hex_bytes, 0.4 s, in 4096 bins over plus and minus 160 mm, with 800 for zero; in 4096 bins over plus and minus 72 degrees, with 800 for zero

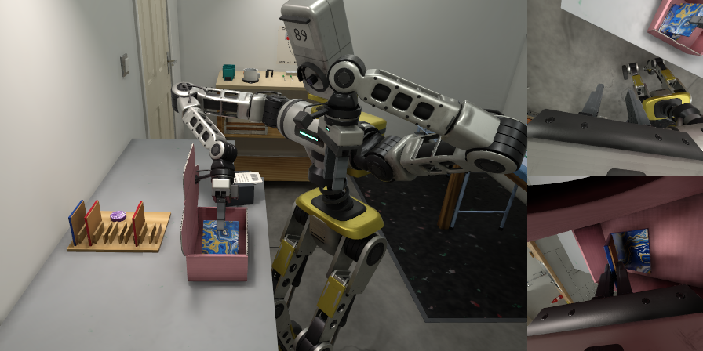R -93 606 899, 2 77 -64, -2 64 77, 7. L 153 358 715, 0 100 0, -21 0 98, 40. Base. Camera 698, 2 45 89, 100 -4 0

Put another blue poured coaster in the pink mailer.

809837851800800800C4D800800800800800800A39800800800
